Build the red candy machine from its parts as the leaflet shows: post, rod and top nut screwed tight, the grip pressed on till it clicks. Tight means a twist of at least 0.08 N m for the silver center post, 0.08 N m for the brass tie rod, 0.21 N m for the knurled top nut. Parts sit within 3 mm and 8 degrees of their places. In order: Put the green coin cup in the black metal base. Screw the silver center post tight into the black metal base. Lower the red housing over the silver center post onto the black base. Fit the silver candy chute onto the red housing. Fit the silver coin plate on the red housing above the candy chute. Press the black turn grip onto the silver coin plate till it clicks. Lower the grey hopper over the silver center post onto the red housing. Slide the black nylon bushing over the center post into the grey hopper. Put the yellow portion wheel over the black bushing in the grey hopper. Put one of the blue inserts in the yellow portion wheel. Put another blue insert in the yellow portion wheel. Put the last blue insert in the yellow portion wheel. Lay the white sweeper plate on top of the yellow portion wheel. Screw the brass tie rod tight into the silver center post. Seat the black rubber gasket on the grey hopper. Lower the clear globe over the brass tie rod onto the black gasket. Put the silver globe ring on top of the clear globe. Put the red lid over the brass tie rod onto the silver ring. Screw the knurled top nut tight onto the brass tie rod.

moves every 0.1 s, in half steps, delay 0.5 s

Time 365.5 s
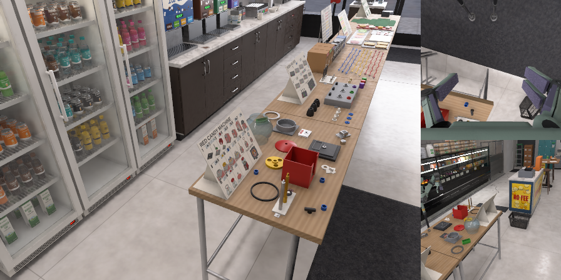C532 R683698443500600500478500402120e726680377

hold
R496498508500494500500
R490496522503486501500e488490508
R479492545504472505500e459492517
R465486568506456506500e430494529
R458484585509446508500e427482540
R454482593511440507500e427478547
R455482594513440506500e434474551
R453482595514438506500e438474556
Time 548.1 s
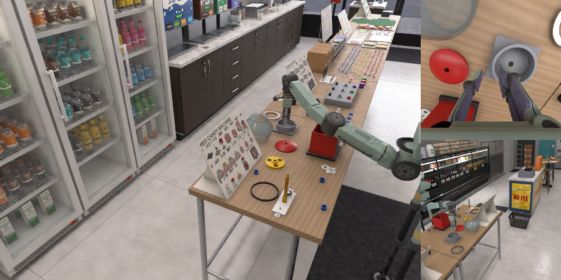C532 R605725658500600500528500596034e644693582

R499508498
R500504500
hold
hold
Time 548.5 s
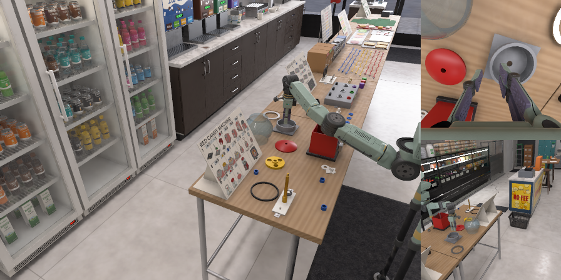C532 R606728660500600500529500596034e644694582

hold
R502508499
R502520499
R501538502
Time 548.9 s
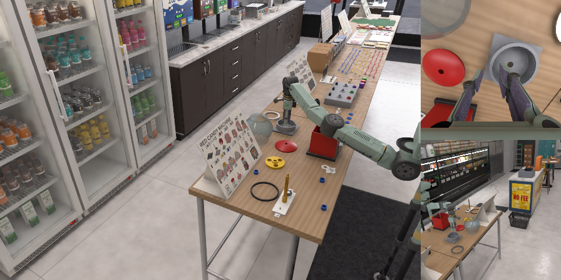C532 R606729660500600500529500596034e643695581

R501552502502500499500
R500554500
R500546500
R500530500
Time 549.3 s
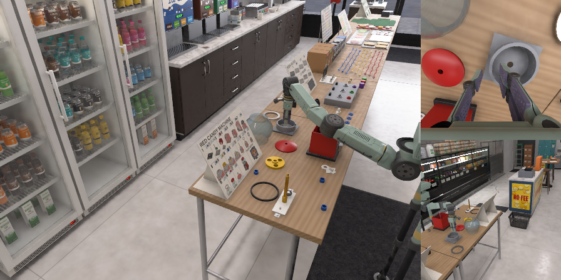C532 R607732660500600500529500596034e642696581

R500516500
R500506500
hold
hold
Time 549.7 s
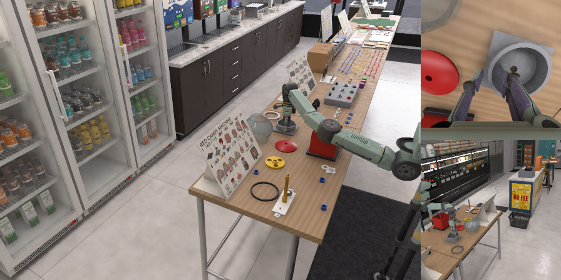C532 R607741660500600500529500596034e638701577

R500500500499500498466
hold
hold
hold
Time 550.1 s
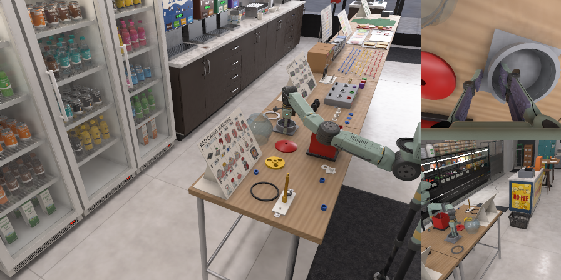C532 R607743660500600501529500596034e638703577

hold
hold
hold
hold
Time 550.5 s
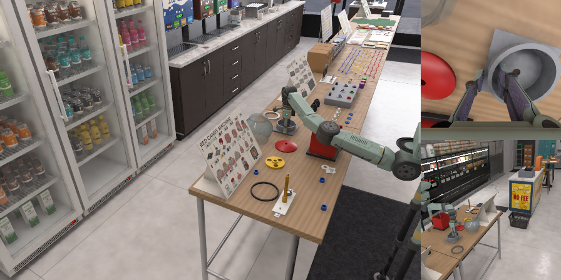C532 R607743660501600500529500596015e638703577

hold
hold
R500492500
R501480497
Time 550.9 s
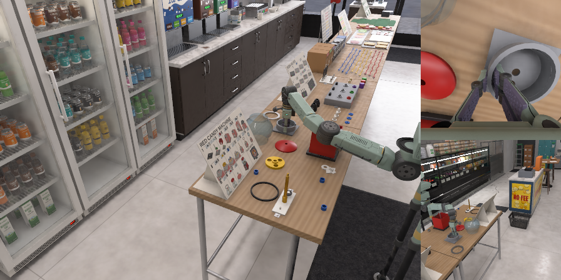C532 R607743660501600500529500596012e638703577

R506458494
R510436486
R519416475
R526410464501498502500
R534410455e490446455
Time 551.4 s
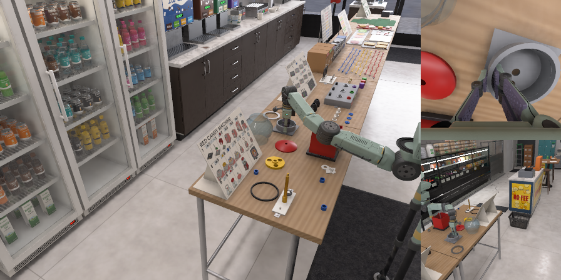C532 R607742660501600500529500596011e638702578

R542414447499498498500e491444446
R548424440499498498500e487456441
R553432437499498498500
R556434433499498498500
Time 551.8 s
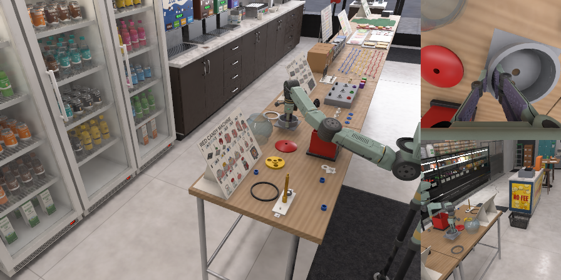C532 R610729656500600500529500596011e638694573

R558434431499498498500
R558434431499498498500
R558432431499498498500e506456441
R558432433e516446438
